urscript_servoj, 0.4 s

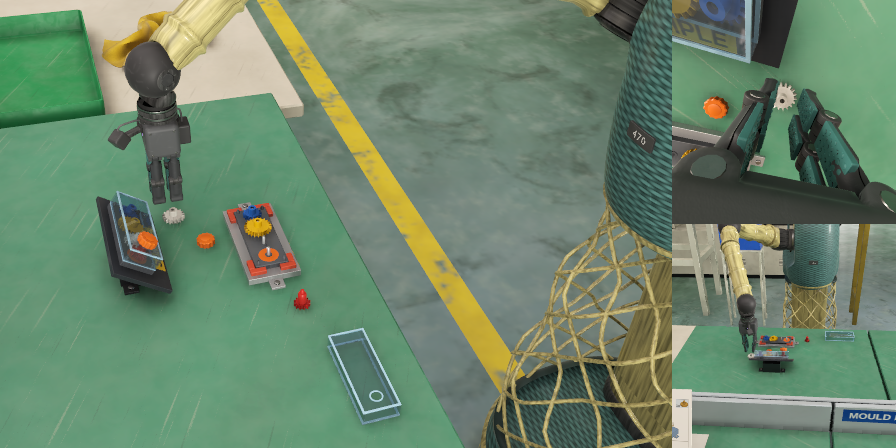R joints 117 29 30 75 -50 -58 24, 896 -344 71, -1 -1 -100, -6 -100 1, 23. Torso joints 666. Base. Camera 1098 850 961, -32 -71 -63, -93 37 4
servoj([2.0386, 0.5131, 0.5205, 1.3135, -0.8652, -1.0047, 0.4256])
rq_move(202)
set_torso([0.666])
set_base([0.000, 0.000, 0.0000])

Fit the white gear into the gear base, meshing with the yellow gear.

servoj([2.0350, 0.5117, 0.5173, 1.3124, -0.8677, -0.9962, 0.4279])
